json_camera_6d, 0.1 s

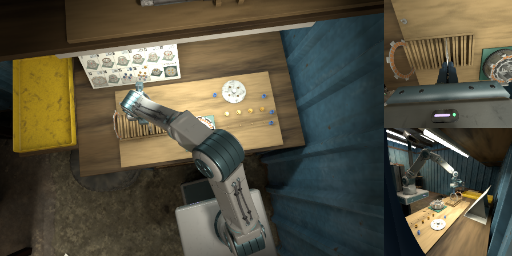R -183 -44 1006, 0 15 99, 99 -14 2, 2. Base. Camera 1128, 0 -19 -98
{"arm": {"position": [-0.183, -0.044, 1.006], "rotation": [-0.137, -0.979, 0.148, 0.991, -0.135, 0.022], "gripper": 0.002}, "base": [0.000, 0.000, 0.000]}

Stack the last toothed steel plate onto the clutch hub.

{"arm": {"position": [-0.175, -0.047, 0.978], "rotation": [-0.166, -0.977, 0.134, 0.983, -0.175, -0.054], "gripper": 0.000}, "base": [0.000, 0.000, 0.000]}
